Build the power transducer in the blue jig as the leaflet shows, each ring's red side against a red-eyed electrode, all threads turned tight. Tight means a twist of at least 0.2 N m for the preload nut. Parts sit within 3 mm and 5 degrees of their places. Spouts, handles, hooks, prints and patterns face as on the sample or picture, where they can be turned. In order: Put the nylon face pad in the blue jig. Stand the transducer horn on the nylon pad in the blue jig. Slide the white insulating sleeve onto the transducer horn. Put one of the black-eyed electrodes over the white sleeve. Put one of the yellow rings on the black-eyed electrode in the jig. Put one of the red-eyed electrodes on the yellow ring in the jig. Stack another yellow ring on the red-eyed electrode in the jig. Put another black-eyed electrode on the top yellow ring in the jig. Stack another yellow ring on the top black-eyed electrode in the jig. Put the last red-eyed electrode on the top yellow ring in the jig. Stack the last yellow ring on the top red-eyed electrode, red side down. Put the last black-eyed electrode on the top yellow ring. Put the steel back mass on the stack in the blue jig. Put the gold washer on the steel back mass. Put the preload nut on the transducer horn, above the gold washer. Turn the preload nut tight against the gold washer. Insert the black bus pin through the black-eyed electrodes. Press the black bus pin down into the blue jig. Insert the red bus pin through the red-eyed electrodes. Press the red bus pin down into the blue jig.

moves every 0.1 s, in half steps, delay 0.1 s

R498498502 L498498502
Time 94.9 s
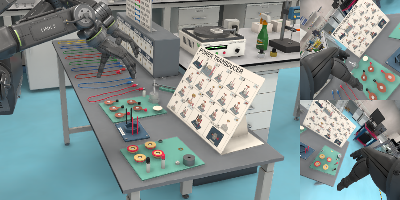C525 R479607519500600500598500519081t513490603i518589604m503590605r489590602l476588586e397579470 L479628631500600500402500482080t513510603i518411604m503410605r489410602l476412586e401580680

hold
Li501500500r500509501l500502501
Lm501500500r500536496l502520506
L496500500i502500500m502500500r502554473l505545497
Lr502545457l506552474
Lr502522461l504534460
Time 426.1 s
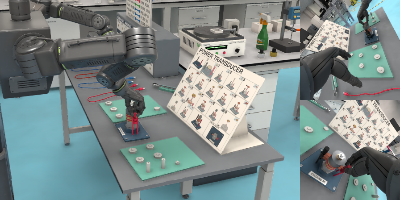C525 R491668576503600499594497535005t512531605i519547605m505549605r491536547l481536543e497583512 L467647656500600500420500560076t513505605i520417605m505416605r492466556l483467550e379591689

Rt500509497i500496499m500494498
R498498498t500503499i500499499m500498499
Rt500499500i500501500m500501500
Rt500499500i499502500m500501500
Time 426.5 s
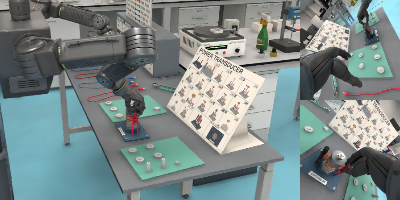C525 R491668576503600499594497535005t512530605i520547605m505549605r491536547l481536543e497583512 L467647656500600500420500560076t513505605i520417605m505416605r492466556l483467550e379591689

Rt500498500i499502500m500502500
Rt500498500i500503500m500502500
R500498498t500494500i500506500m500506500r500499501l500499501
R500494498i501507500m500507500l501498504
R500482498i500505500m500504500r500498505l500499503e498480498
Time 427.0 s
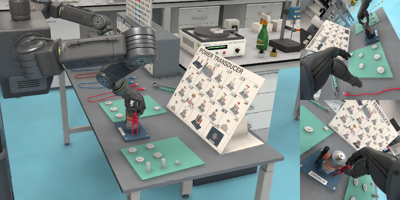C525 R491668576503600499594498535013t512527605i519552605m505552605r491536547l481535543e497583512 L467647656500600500420500560076t513505605i520417605m505416605r492466556l483467550e379591689

R499470496r500499504l501499504
R494466491t501499500l500500503
R487472485502500502500r500500502l500500501
R484482480501500504500l500500501
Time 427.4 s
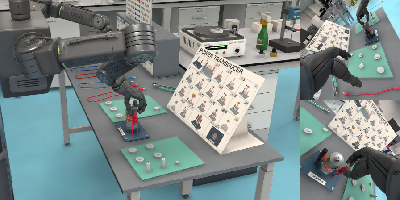C525 R491664576503600500594497535021t512523605i519556605m505557605r491534552l482534548e496579510 L467647656500600500420500560076t513505605i520417605m505416605r492466556l483467550e379590689

R482494480501500506500i501500500r500500502l500500501
R487506483
R492516488r500500502
R495524493l501500501
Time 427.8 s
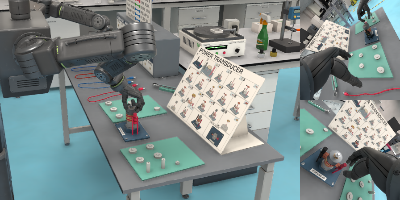C525 R489663573500600500594500535021t513523605i520556605m505557605r491534553l481534549e496579508 L467647656500600500420500560076t513505605i520417605m505416605r492466556l483467550e379590689

R496528497
R498526498r500500501
R498522498l500499500
hold
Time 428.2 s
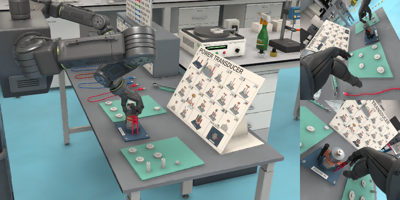C525 R488666573500600500594500535021t513523605i520556605m505557605r491534555l482534550e496582508 L467647656500600500420500560076t513505605i520417605m505416605r492466556l483467550e379590689

Rl500499500
Ri500501502
Ri500502502
hold
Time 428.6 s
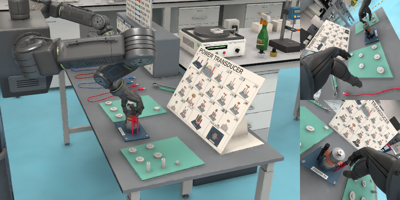C525 R488667573501600501594499535020t513523605i520554604m505557605r491534555l482533550e497582508 L467647656500600500420500560076t513505605i520417605m505416605r492466556l483467550e379590689

R496514497i500504502
Ri501505502e500504510
hold
Ri501506502
hold
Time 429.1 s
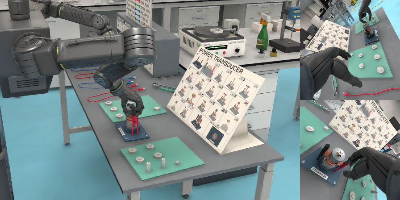C525 R488666573501600501594498535020t513522605i519554605m505557605r491534555l482533550e496582508 L467647656500600500420500560076t513505605i520417605m505416605r492466556l483467550e379590689

Ri502507502
R498508498
R498500498i502507502
R498484498i502507502
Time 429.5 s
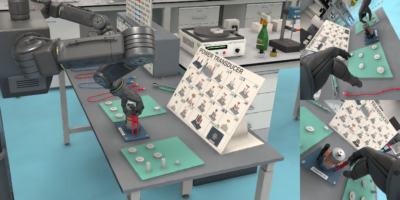C525 R488666573501600501594499535021t513522605i520555605m505557605r491534555l482533550e496582508 L467647656500600500420500560076t513505605i520417605m505416605r492466556l483467550e379591689

R498468498
R498462498
R496464497i499497499
R496478497i499495499e497480495
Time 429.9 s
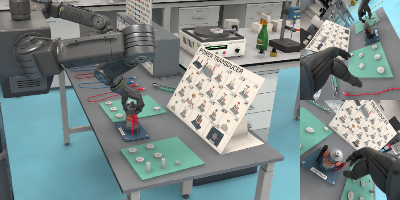C525 R488662573500600500594500535024t513522605i521561607m505557605r491534555l482533550e496578507 L468647656500600500420500560076t513505605i520417605m505416605r492466556l483467550e379591689

R498488498e498486500
Ri499498499
hold
hold
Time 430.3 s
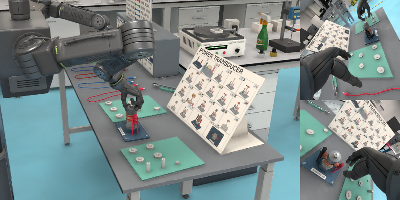C525 R488660573500600500594500535022t513522605i520556606m505557605r491534555l482533550e495577507 L467647656500600500420500560076t513505605i520417605m505416605r492466556l483467550e379590689

hold
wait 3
R498492498t500494500i500505500m501505500
R498478498t500489500i500511500m501511500
R498452498t500487500i500513500m500513500
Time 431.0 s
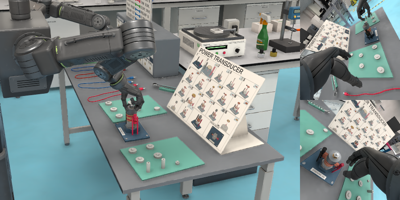C525 R488660573500600500594500535023t513521605i520557605m505557605r491534555l482533550e495577507 L467647656500600500420500560076t513505605i520417605m505416605r492466556l483467550e379590689

R496426499i500510500e482448480
R489412506e473426491
R479408514e465410509
R462428529t500499500e467414542
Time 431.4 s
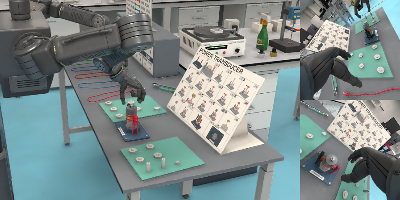C525 R488651573500600500594500535048t513509605i520570605m505570606r491534555l482533550e493570505 L467647656500600500420500560076t513505605i520417605m505416605r492466556l483467550e379591689

R447452540e467422571
R440476547e472442588
R440490547e471452594
R452496537e474464578
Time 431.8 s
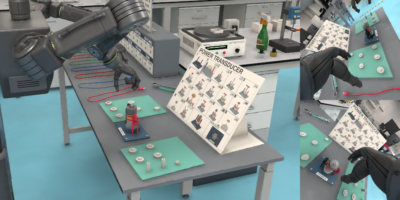C525 R480642580500600500594500535050t513508605i520571605m505570606r491534555l482533550e487556517 L467647656500600500420500560076t513505605i520417605m505416605r492466556l483467550e379591689

R465498523e476472556
Re483482531
R489500502
R496500499
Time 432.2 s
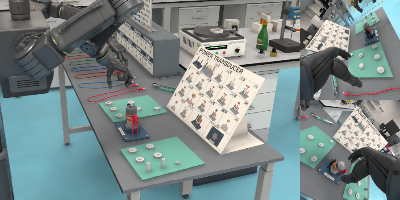C525 R475642584500600500594500535050t513508605i520571605m505570606r491534555l482533550e484552523 L467647656500600500420500560076t513505605i520417605m505416605r492466556l483467550e379591689

hold
hold
hold
hold
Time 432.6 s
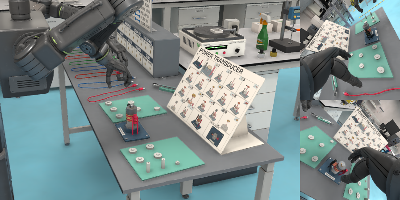C525 R475642584500600500594500535050t513508605i520571605m505570606r491534555l482533550e484552524 L467647656500600500420500560076t513505605i520417605m505416605r492466556l483467550e379591689

hold
hold
hold
hold
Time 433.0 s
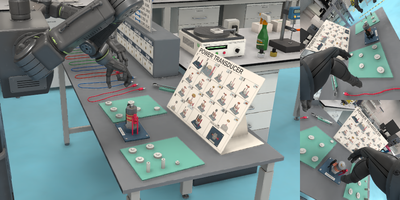C525 R475642584500600500594500535050t513508605i520571605m505570606r491534555l482533550e484552524 L467647656500600500420500560076t513505605i520417605m505416605r492466556l483467550e379591689

done
